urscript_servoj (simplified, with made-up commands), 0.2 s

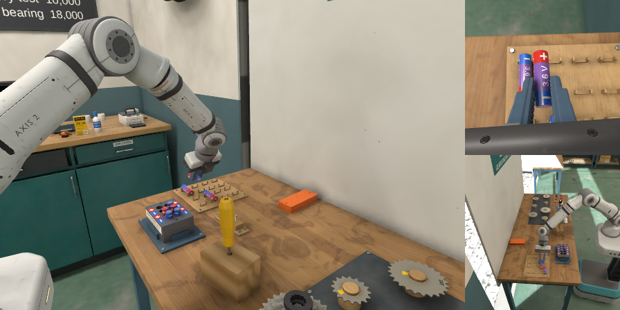R joints -31 49 83 53 45 -110, 578 457 79, -9 61 -79, 98 21 5, 17. Torso joints 494. Camera 319 -433 446, 39 87 -31, 91 -42 -3
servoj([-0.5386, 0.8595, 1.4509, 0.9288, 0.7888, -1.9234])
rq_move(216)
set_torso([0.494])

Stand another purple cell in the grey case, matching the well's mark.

servoj([-0.6215, 0.6905, 1.6232, 0.5485, 0.5805, -1.6937])
rq_move(255)
